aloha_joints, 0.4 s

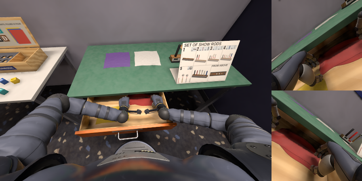R joints 33 46 -83 109 -21 -60 97, 479 -161 711, 32 5 -95, 95 1 32, 34, tips 16 20 125, 21 69 126, 4 69 126, -13 70 122, -27 71 110. L joints 59 23 -117 103 -8 -80 121, 475 41 711, 33 -7 -94, -94 -5 -32, 33, tips 15 -21 125, 21 -69 125, 4 -69 125, -12 -70 122, -28 -72 109. Torso joints 679. Base. Head -3 54. Camera 123 -5 1380, 58 -3 -81, -5 -100 0
[1.026, 0.397, -2.038, 1.793, -0.144, -1.395, 2.104, 0.35, 0.015, -0.021, 0.125, 0.021, -0.069, 0.125, 0.004, -0.069, 0.125, -0.012, -0.070, 0.122, -0.028, -0.072, 0.109, 0.570, 0.811, -1.456, 1.902, -0.369, -1.046, 1.689, 0.35, 0.016, 0.020, 0.125, 0.021, 0.069, 0.126, 0.004, 0.069, 0.126, -0.013, 0.070, 0.122, -0.027, 0.071, 0.110, 0.679, 0.000, 0.000, 0.000, -0.053, 0.947]

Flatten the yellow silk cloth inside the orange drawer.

[1.079, 0.619, -2.091, 1.999, -0.136, -1.350, 2.088, 0.32, 0.015, -0.023, 0.125, 0.021, -0.069, 0.125, 0.004, -0.069, 0.125, -0.012, -0.070, 0.122, -0.028, -0.072, 0.109, 0.580, 0.661, -1.477, 1.978, -0.259, -1.261, 1.574, 0.31, 0.015, 0.024, 0.125, 0.021, 0.069, 0.126, 0.004, 0.069, 0.126, -0.013, 0.070, 0.122, -0.027, 0.071, 0.110, 0.679, 0.000, 0.000, 0.000, -0.053, 0.947]
